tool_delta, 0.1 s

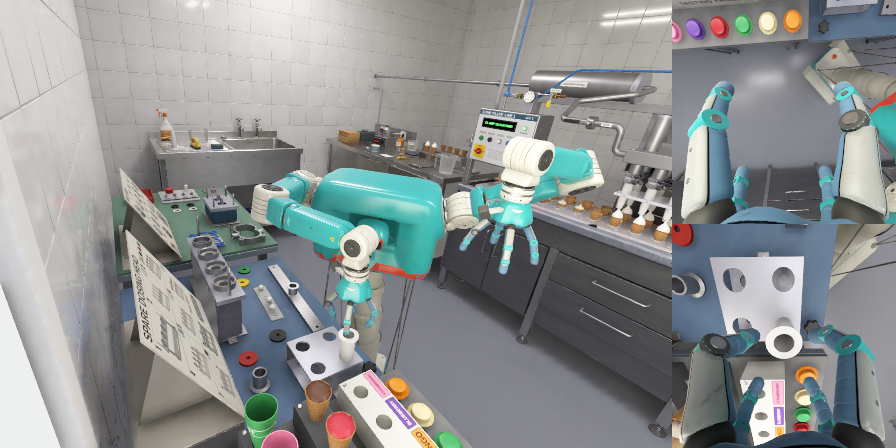R 80 541 671, 0 100 0, 97 0 -23, 71, tips 0 -42 123, 43 0 123, 0 42 123, -43 0 123. L 384 318 654, 0 100 0, -96 0 29, 126, tips 0 73 123, 73 0 123, 0 -73 123, -73 0 123. Base. Camera 736, 3 39 92, 100 -8 0

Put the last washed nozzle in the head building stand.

R500500506500500500501t500500500i500500500m500500500r500500500 L500500500 B500500500
